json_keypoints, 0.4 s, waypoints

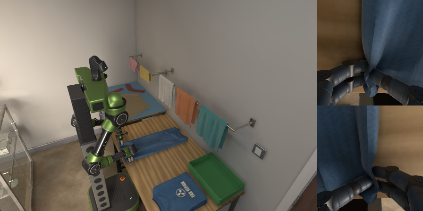R 176 -106 16, 0 7 -100, 0 -100 -7, 0, tips 0 -5 137, 12 10 141, -12 10 142. L 176 113 16, 1 -7 -100, 1 -100 7, 0, tips 0 7 138, 12 -10 142, -12 -10 142. Base. Camera -174 -1233 1349, 41 73 -54, 88 -48 3
{"right": {"points": [176.4, -114.9, 135.3, 176.4, -96.1, 16.3, 176.4, -116.1, 14.9], "thumb": [0.0, -5.1, 137.4], "index": [11.5, 10.0, 141.5], "middle": [-11.5, 9.7, 141.6]}, "left": {"points": [175.4, 121.5, 135.6, 176.1, 102.9, 16.6, 176.0, 122.8, 15.2], "thumb": [0.0, 6.7, 138.2], "index": [11.5, -10.2, 141.9], "middle": [-11.5, -10.4, 141.9]}, "base": [0.0, 0.0, 0.000]}

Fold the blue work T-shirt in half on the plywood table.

{"right": {"points": [175.6, -110.3, 131.9, 175.6, -91.5, 13.0, 175.7, -111.4, 11.5], "thumb": [0.0, -10.4, 142.5], "index": [11.5, 11.4, 144.6], "middle": [-11.5, 11.4, 144.5]}, "left": {"points": [175.3, 116.5, 133.5, 176.0, 97.3, 14.6, 175.9, 118.2, 13.1], "thumb": [0.0, 11.0, 142.1], "index": [11.5, -11.7, 144.2], "middle": [-11.5, -11.3, 144.2]}}
